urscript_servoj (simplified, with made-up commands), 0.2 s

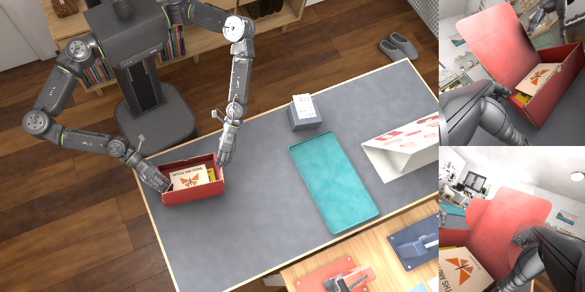R joints 76 59 -83 109 26 -32 78, 619 -174 137, 45 36 -82, 85 9 51, 81, tips 12 -11 103, 17 86 105, 3 90 106, -10 90 102, -24 88 86. L joints 113 24 -143 84 16 10 114, 626 70 75, 4 -30 -95, -77 60 -22, 81, tips 13 11 103, 18 -89 104, 3 -90 105, -11 -90 102, -23 -87 86. Torso joints 688. Base. Camera 1031 -222 1440, -30 21 -93, 53 85 3
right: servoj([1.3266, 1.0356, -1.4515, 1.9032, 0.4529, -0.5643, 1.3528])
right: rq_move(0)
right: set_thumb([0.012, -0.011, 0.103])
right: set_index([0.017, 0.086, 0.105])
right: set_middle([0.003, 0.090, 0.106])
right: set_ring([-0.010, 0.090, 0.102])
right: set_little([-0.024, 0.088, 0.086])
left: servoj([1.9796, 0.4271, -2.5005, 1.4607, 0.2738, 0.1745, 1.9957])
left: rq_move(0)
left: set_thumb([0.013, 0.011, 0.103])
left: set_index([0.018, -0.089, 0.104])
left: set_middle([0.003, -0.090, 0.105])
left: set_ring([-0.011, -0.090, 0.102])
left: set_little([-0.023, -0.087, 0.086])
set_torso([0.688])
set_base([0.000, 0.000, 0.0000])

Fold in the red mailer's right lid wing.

right: servoj([1.2614, 1.1363, -1.3987, 2.0448, 0.3529, -0.6810, 1.4623])
right: set_thumb([0.012, -0.010, 0.103])
right: set_index([0.018, 0.089, 0.104])
right: set_middle([0.003, 0.090, 0.105])
right: set_little([-0.024, 0.088, 0.085])
left: servoj([1.9793, 0.4105, -2.5193, 1.4493, 0.2781, 0.1900, 2.0087])
left: rq_move(25)
left: set_thumb([0.013, 0.010, 0.103])
left: set_middle([0.003, -0.078, 0.107])
left: set_little([-0.023, -0.089, 0.086])
set_base([0.000, 0.000, 0.0002])
